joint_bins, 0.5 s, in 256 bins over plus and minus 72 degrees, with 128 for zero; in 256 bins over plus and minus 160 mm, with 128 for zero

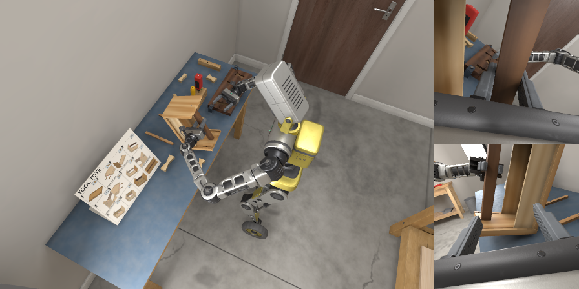R joints 48 68 -78 95 8 47 -126, 453 -187 168, 34 94 0, 94 -34 0, 78. L joints 60 37 -73 83 -19 46 -72, 492 -4 227, 2 -100 0, -91 -2 42, 32. Torso joints 448. Base. Camera 94 834 1473, 18 -49 -85, -93 -38 3

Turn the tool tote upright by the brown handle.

128 128 128 128 128 128 128 182 143 107 123 81 135 151 159 50 128 128 128 128
